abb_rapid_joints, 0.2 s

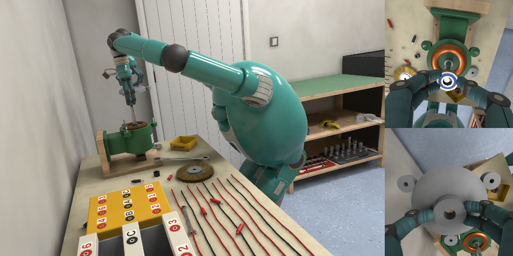R joints 143 73 -85 85 116 -108 -105, 512 -239 1108, 0 -1 -100, -88 48 0, 38, tips 0 -28 130, 12 28 131, -12 27 131. L joints 142 36 -81 61 -65 106 -26, 539 5 1081, -3 3 -100, 9 -100 -3, 23, tips 0 20 145, 12 -19 146, -12 -21 146. Torso joints 376. Base. Camera 577 1176 1282, -23 -93 -29, -96 27 -12
T_ROB_R: MoveAbsJ [143.2,72.8,-84.7,85.2,116.0,-108.3,-105.0], vmax, fine, tool0;
T_ROB_R: g_MoveTo 38.0;
T_ROB_R: Set_thumb [0.0,-27.9,130.0];
T_ROB_R: Set_index [11.5,27.6,130.9];
T_ROB_R: Set_middle [-11.5,26.8,130.8];
T_ROB_L: MoveAbsJ [142.1,35.8,-81.0,61.1,-65.4,105.9,-25.7], vmax, fine, tool0;
T_ROB_L: g_MoveTo 22.7;
T_ROB_L: Set_thumb [0.0,19.7,144.6];
T_ROB_L: Set_index [11.5,-19.0,145.7];
T_ROB_L: Set_middle [-11.5,-21.3,146.5];
Set_torso [376.5];
Set_base [0.0,0.0,0.0];

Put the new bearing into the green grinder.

T_ROB_R: MoveAbsJ [143.3,72.8,-84.6,85.1,116.1,-108.4,-105.1], vmax, fine, tool0;
T_ROB_R: g_MoveTo 23.6;
T_ROB_R: Set_thumb [0.0,-10.9,121.8];
T_ROB_R: Set_index [11.5,12.2,125.0];
T_ROB_R: Set_middle [-11.5,12.5,124.9];
T_ROB_L: MoveAbsJ [140.9,36.4,-81.1,63.3,-65.9,104.4,-24.8], vmax, fine, tool0;
T_ROB_L: g_MoveTo 8.2;
T_ROB_L: Set_thumb [0.0,-15.4,124.0];
T_ROB_L: Set_index [11.5,9.3,132.2];
T_ROB_L: Set_middle [-11.5,10.4,131.7];
